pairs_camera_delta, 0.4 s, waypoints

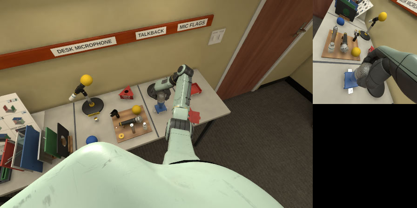R 31 -45 964, 0 57 82, -98 -17 12, 47, tips 21 22 149, 31 87 150, 8 88 150, -13 52 67. Base. Head 46 55. Camera 915, 0 -57 -82

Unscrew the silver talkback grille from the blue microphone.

position x=+2 y=-4 z=-1 rotation rx=-0.3 ry=-11.7 rz=-17.2 grip=-15 thumb thumb_x=-2 thumb_y=+29 thumb_z=-7 index index_x=-2 index_y=-15 index_z=-3 middle middle_x=+0 middle_y=-15 middle_z=-5 ring ring_x=+0 ring_y=+0 ring_z=+0 | base forward=+0 left=+0 turn_left=+0.0
